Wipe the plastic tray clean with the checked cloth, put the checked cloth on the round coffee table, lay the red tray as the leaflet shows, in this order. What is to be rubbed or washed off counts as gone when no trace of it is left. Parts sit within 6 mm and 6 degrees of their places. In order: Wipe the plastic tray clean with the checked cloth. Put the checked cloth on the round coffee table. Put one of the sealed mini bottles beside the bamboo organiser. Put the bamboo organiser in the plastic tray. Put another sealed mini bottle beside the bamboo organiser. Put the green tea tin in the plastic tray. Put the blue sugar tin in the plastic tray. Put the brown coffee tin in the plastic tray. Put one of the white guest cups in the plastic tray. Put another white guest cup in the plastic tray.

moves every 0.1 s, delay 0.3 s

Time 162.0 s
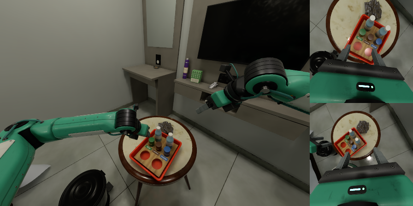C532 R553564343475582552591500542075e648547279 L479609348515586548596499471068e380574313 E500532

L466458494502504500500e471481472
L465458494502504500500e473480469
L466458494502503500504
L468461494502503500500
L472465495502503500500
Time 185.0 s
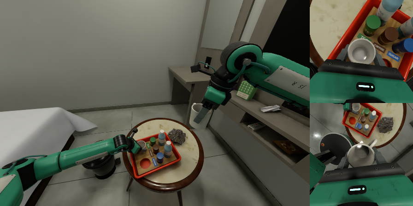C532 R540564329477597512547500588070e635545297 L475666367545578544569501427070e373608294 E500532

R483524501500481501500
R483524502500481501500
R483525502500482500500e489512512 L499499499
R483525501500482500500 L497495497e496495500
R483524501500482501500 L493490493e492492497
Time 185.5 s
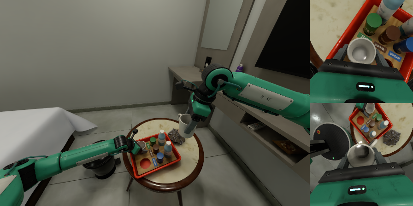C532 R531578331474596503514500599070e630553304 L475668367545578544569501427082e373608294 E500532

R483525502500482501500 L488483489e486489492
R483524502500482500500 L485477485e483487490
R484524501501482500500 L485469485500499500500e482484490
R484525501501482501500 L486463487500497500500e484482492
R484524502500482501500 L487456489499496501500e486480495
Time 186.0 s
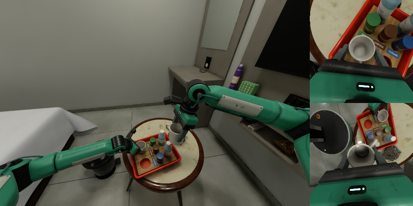C532 R521593332474596494479500598070e623561311 L472664364546578544569500428082e370605292 E500532

R484525502500482500500 L488453489499495501500e487479496
R484525502500482500500 L488451490499494501500e488478497
R484524502500482501500 L488450490499494501500
R485524502500482501500 L488450490499495501500
R485524502501482501500 L488451490499495501500
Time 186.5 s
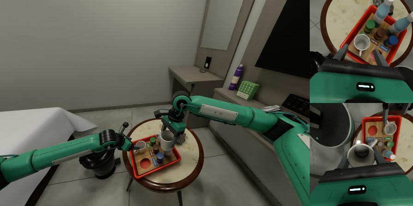C532 R512607334477596486447500585070e613569317 L465643357542578546573500432082e361595288 E500532

R485525502501482500500 L488451489499495500500
R484525503501482500500 L488451489499495500500e493475498
R484524502500482501500 L488451490499494501500
R485524502500482501500 L489450490499494501500
R485525503500482500500 L488450489499495501500
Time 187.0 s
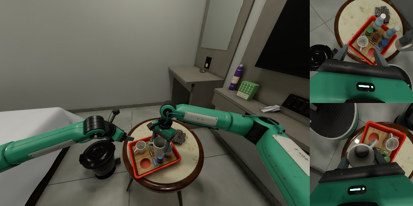C532 R503621335483596479421499562070e602577322 L458616352537579549580500440082e355583285 E500532

R485525503501482500500 L488451490499495501500
R485524503501482501500 L489451490499494501500
R485524503500482501500 L489451489499494501500
R485524503500482500500 L490454490499495501500e500478503
R485524503501482500500 L491460491499496501500e501480502
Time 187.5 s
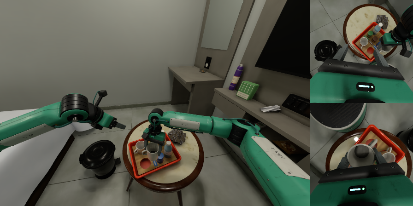C532 R495636337491596474405499531070e589584326 L451589347531580551586500449082e353571285 E500532

R485525503501482501500 L494471494499497501500
R486524503500483501500 L497482496500498501500
R489518503500486500500 L499491498500499500500
R492512501501490500500
R496505500501495501500
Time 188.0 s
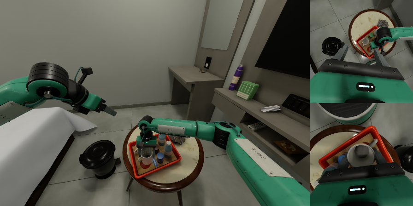C532 R486650339499596472400498497070e575589328 L446567342525582552590500457082e353560286 E500532

hold
R501498500500500500500
hold
hold
hold
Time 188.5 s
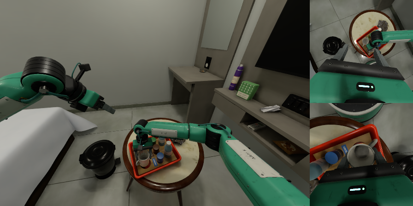C532 R482656340503596473402498481070e569592327 L445565342525582552591500458082e353559286 E500532

hold
L502499499
hold
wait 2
R503502498500502501500
R505506497501504501500
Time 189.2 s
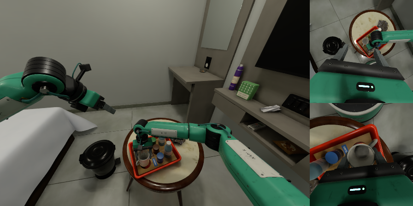C532 R482656340504596473402498481070e568591328 L446565342524582552591500458082e354559286 E500532

R505512498501504501500
R503515498
R502515499500501500500
R501512499
R500509499
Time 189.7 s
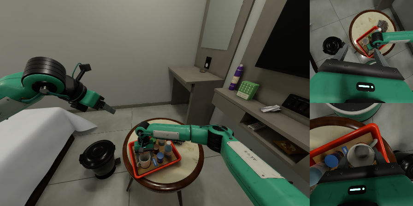C532 R484661340501596473401497486070e571593327 L446565342525582552591500458082e353559286 E500532

R500507499
hold
hold
hold
hold
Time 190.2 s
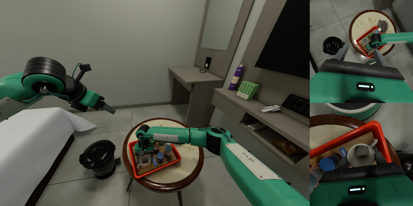C532 R484665340502596474401498486070e570596326 L446565342524582552591500458082e353559287 E500532

hold
hold
R501504499
R501502499
R501502498
R501501498
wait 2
R501501499
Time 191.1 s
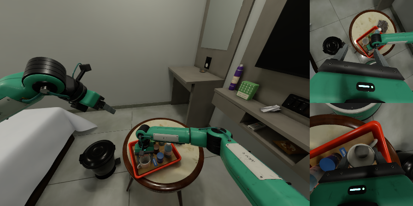C532 R484665340501597474401498486070e570596326 L446565342525582552591500458082e354559286 E500532

R501502499
R502502498
L501499499
R500501497
R500502498
hold
R500502499
R499501499
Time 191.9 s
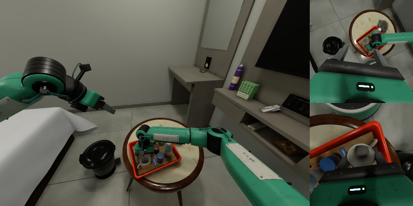C532 R484665339501597474401498486070e570596326 L446565342525582552591500458082e354559286 E500532

R499502500
R500502501
R502501500
hold
R503502500
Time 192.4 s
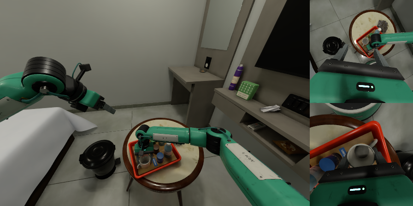C532 R483665340502596474401498486070e570596326 L446565342525582552591500458082e353559286 E500532

R504502499
hold
R504502497
R503501497
R501502497
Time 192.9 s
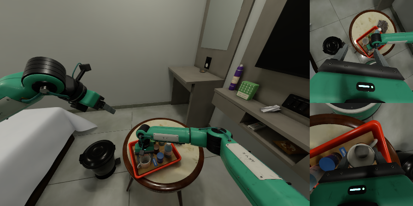C532 R484665340501596474401497486070e571596326 L446565342525582552591500458082e354559286 E500532

R500502496
hold
R499501496
R498502496
R498502497
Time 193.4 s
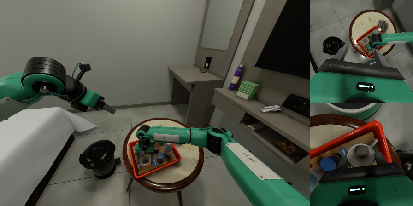C532 R484665339502597474401498486070e571596326 L446565342525582552591500458082e354559286 E500532

R497502497
R497501498
R497502498
R497502499
R499501500
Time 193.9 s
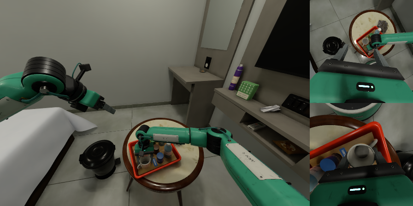C532 R483665339502597474401498486070e570596326 L446565342524582552591500458082e353559286 E500532

hold
R500501501
R501502501
R502502501
R503501501
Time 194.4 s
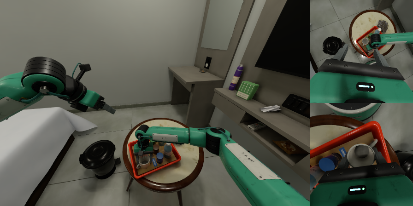C532 R483665339502596474401498486070e569596326 L446565342525582552591500458082e353559286 E500532

R504502502
R504502501
R504502499
R504501499
R504502499
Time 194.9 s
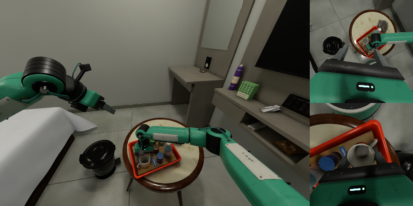C532 R483665340501596473401497486070e570596326 L446565342525582552591500458082e354559286 E500532

R503502498
R504502497
hold
hold
R503502497
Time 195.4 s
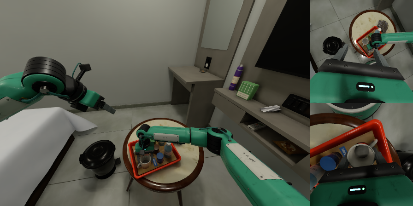C532 R484665340501597474401497486070e571596326 L446565342525582552591500458082e354559286 E500532

R503502496
R503502496
R502502496
hold
R501502496
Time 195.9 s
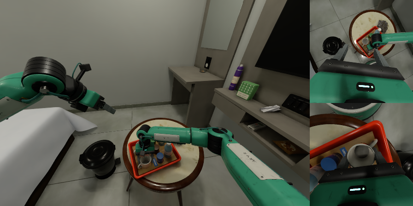C532 R485665340501597474401497486070e571596326 L446565342525582552591500458082e354559286 E500532

R500502496
R499502496
R498502497
hold
R498502497
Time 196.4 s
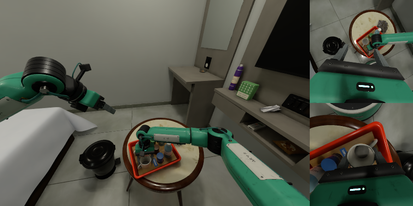C532 R484665339502597474401498486070e571596326 L446565342525582552591500458082e354559286 E500532

R498502498
R497502498
R497501498
R497501498
R497502499
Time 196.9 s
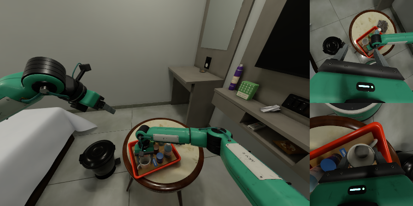C532 R484665339502597474401498486070e570596326 L446565342524582552591500458082e353559286 E500532

hold
R499501498
R499501499
hold
R499501500
R500501501
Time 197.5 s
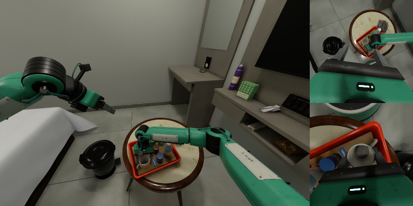C532 R483665339502597474401498486070e569596326 L446565342524582552591500458082e353559286 E500532

hold
R501502501
R502502502
R503501502
hold
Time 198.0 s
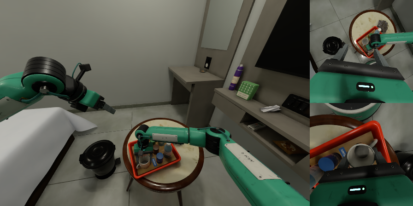C532 R483665340501596473401498486070e569596326 L446565342525582552591500458082e354559286 E500532

R503502500
R503502500
R504502500
R504502500
R504502500
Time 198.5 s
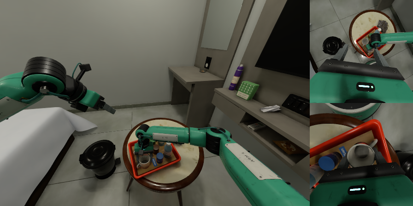C532 R483665340501596473401497486070e569596326 L446565342525582552591500458082e354559286 E500532

hold
R504501500
R504502499
hold
R504502499
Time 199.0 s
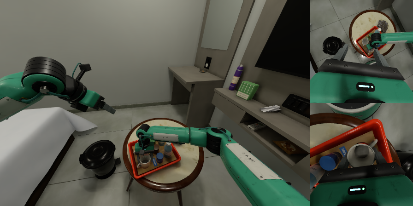C532 R484665341501596473401497486070e570596326 L446565342525582552591500458082e354559286 E500532

R504502498
R504502497
R504502497
R504502497
R503502496
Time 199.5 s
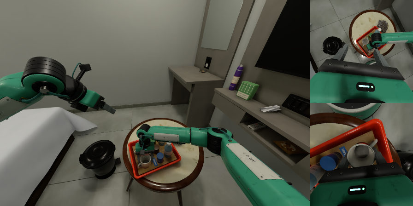C532 R484665340501596474401497486070e571596326 L446565342525582552591500458082e354559286 E500532

R503502496
R502502496
R501502497
R501502497
R500502496
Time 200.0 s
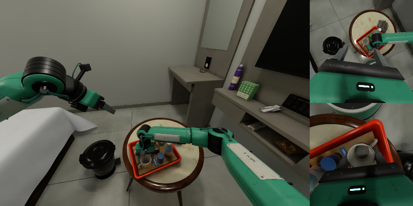C532 R485665340501597474401497486070e572596326 L446565342525582552591500458082e354559286 E500532

hold
R499502496
hold
R499502497
R499502497
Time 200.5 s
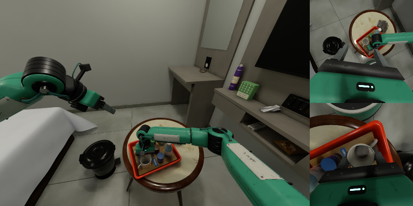C532 R485665339502597474401498486070e571596326 L446565342525582552591500458082e354559286 E500532

R498501497
R498502497
R498502497
hold
R499501498
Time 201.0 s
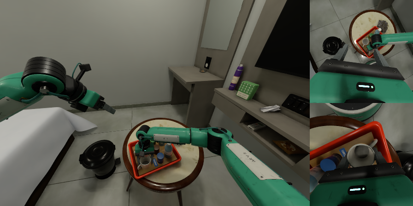C532 R484665338502597474401498486070e571596326 L446565342525582552591500458082e353559286 E500532

R498501498
R497501497
R496501498
hold
R499502498
R499502498
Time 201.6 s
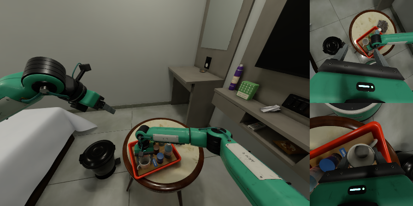C532 R483665338502597474401498486070e570596326 L446565342524582552591500458082e353559286 E500532

R499501499
R499501500
R498502500
R498501500
R499501500
R500501501
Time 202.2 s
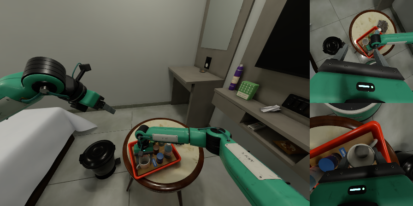C532 R483665339502596474401498486070e569596326 L446565342525582552591500458082e353559286 E500532

hold
R500502501
R501502501
R502501501
R502501502
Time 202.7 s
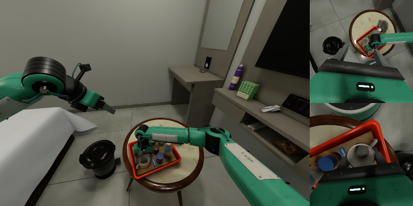C532 R482665339502596473401498486070e569596326 L446565342525582552591500458082e354559286 E500532

R502502502
R502502501
R503501501
hold
R502502501
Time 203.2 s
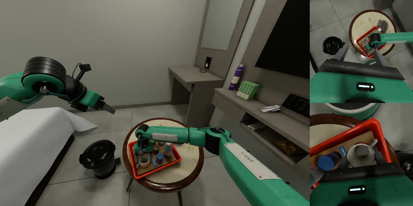C532 R483665340501596473401497486070e569596326 L446565342525582552591500458082e354559286 E500532

R503502501
hold
R503501500
R503501500
R504502501
R505502500
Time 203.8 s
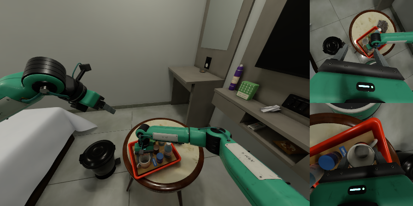C532 R483665341501596473401497486070e569596326 L446565342525582552591500458082e354559286 E500532

hold
R504502500
R504501500
R504502499
R504502499
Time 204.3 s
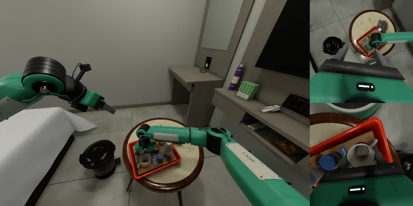C532 R484665341501596473401497486070e570596326 L446565342525582552591500458082e354559286 E500532

R505502499
R505502498
hold
R503502498
R503502497
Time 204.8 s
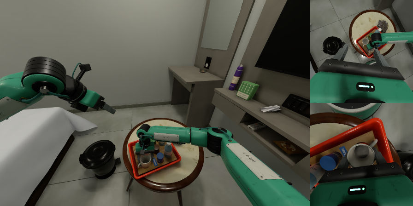C532 R485665341501596474401497486070e571596326 L446565342525582552591500458082e354559286 E500532

R503502496
R503502496
hold
R502502497
R502502496
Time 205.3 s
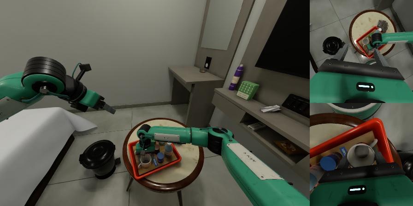C532 R485665340501597474401497486070e572596326 L446565342525582552591500458082e354559286 E500532

hold
R501502496
R500502496
hold
R499502497
